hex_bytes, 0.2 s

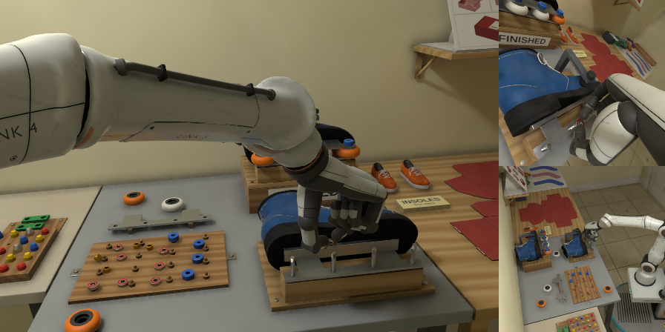R 120 398 602, 1 100 1, 81 -1 59, 5, tips 25 47 155, 25 82 157, 9 64 88, -14 62 79, -32 60 72. Base. Camera 516, -2 38 93, 100 5 0

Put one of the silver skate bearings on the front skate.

7ED820852800800800FFF800800800800800800800800800800800800800800800800800800
